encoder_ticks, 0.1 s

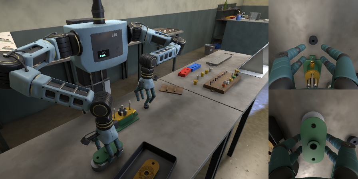R joints 95 60 -115 106 -94 69 47, 450 -280 37, 0 0 -100, -100 2 0, 51, tips 19 -33 131, 19 35 131, -19 34 131, -19 -33 131. L joints 72 38 -90 126 -108 83 87, 329 56 64, 0 -11 -99, 100 -2 0, 38, tips 19 27 131, 19 -27 131, -19 -27 131, -19 27 131. Torso joints 732. Base. Camera 834 -503 554, -63 60 -49, 70 72 -2
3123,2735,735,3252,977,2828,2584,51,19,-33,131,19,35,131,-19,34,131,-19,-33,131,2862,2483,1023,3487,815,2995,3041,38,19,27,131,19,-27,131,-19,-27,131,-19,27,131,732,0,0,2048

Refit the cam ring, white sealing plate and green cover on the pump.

3123,2735,735,3252,976,2827,2584,37,19,-12,125,19,1,121,-19,1,121,-19,-1,121,2862,2483,1023,3488,814,2995,3042,38,19,27,131,19,-27,131,-19,-27,131,-19,26,131,732,0,0,2048
